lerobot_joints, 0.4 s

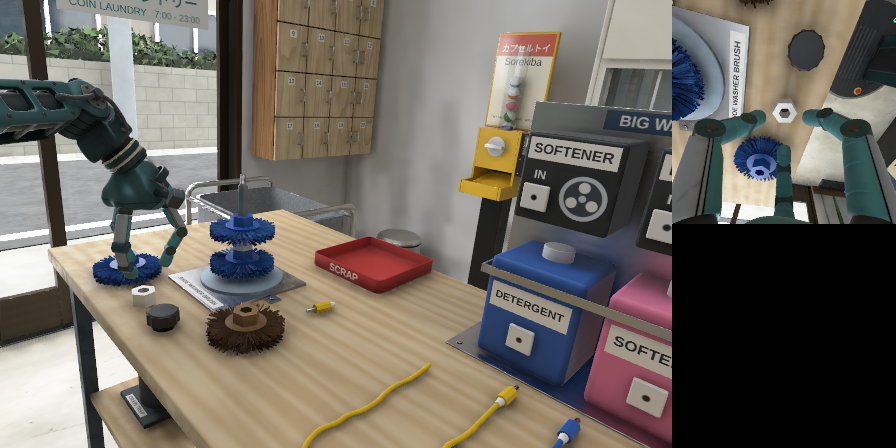R joints -37 9 80 -34 -67 -118, 424 190 74, 0 0 -100, -96 29 0, 50, tips 0 -33 153, 29 17 153, -29 17 153. Torso joints 842. Base. Camera 182 -497 366, 66 69 -30, 73 -68 7
{"j1.pos": -37.3, "j2.pos": 8.6, "j3.pos": 80.4, "j4.pos": -34.4, "j5.pos": -66.9, "j6.pos": -118.5, "grip.pos": 34, "thumb_x.pos": 0.0, "thumb_y.pos": -33.0, "thumb_z.pos": 152.8, "index_x.pos": 29.2, "index_y.pos": 16.8, "index_z.pos": 152.7, "middle_x.pos": -28.9, "middle_y.pos": 16.7, "middle_z.pos": 152.6, "t1.pos": 842.1, "forward.pos": 0.0, "left.pos": 0.0, "turn_left.pos": 0.0}

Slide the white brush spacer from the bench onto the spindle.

{"j1.pos": -37.1, "j2.pos": 9.6, "j3.pos": 73.1, "j4.pos": -36.1, "j5.pos": -61.7, "j6.pos": -114.7, "grip.pos": 32, "thumb_x.pos": 0.0, "thumb_y.pos": -32.6, "thumb_z.pos": 152.8, "index_x.pos": 27.2, "index_y.pos": 15.8, "index_z.pos": 152.7, "middle_x.pos": -27.9, "middle_y.pos": 15.7, "middle_z.pos": 152.6, "t1.pos": 842.1, "forward.pos": 0.0, "left.pos": 0.0, "turn_left.pos": 0.0}
